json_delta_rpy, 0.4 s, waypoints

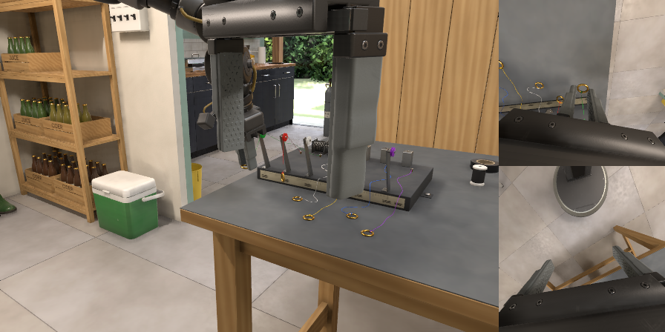R 311 -61 1091, 0 0 -100, 0 100 0, 110. L 589 395 921, 25 9 -96, -2 100 9, 21. Base. Camera 159 -255 1159, 53 79 -30, 83 -56 -2

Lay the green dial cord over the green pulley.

{"right": {"position": {"x": -0.2, "y": 0.4, "z": 0.0}}, "left": {"position": {"x": 34.3, "y": 12.0, "z": -15.9}, "rotation": {"roll": 0.0, "pitch": -0.7, "yaw": 0.0}, "grip": 0.14}}
